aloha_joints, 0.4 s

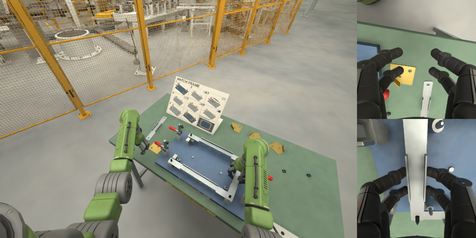R joints 12 -22 65 60 47 -130 -26, 459 -278 939, 0 0 -100, 50 87 0, 26, tips 19 -21 146, 18 21 146, -18 21 146, -18 -21 146. L joints 8 16 37 49 46 -128 -74, 586 264 951, -1 0 -100, 38 93 0, 45, tips 18 31 146, 18 -30 146, -18 -31 146, -18 31 146. Torso joints 823. Base. Camera 116 5 1673, 71 5 -70, 6 -100 0
[0.133, 0.284, 0.640, 0.856, 0.798, -2.232, -1.293, 0.36, 0.018, 0.031, 0.146, 0.018, -0.030, 0.146, -0.018, -0.031, 0.146, -0.018, 0.031, 0.146, 0.212, -0.382, 1.141, 1.044, 0.819, -2.263, -0.448, 0.21, 0.019, -0.021, 0.146, 0.018, 0.021, 0.146, -0.018, 0.021, 0.146, -0.018, -0.021, 0.146, 0.823, 0.000, 0.000, 0.000]

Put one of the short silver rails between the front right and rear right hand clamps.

[0.133, 0.442, 0.499, 0.755, 0.718, -2.100, -1.373, 0.36, 0.018, 0.031, 0.146, 0.018, -0.030, 0.146, -0.018, -0.031, 0.146, -0.018, 0.031, 0.146, 0.213, -0.376, 1.134, 1.041, 0.815, -2.256, -0.452, 0.22, 0.019, -0.022, 0.146, 0.018, 0.023, 0.147, -0.018, 0.023, 0.146, -0.018, -0.022, 0.146, 0.823, 0.000, 0.000, 0.000]
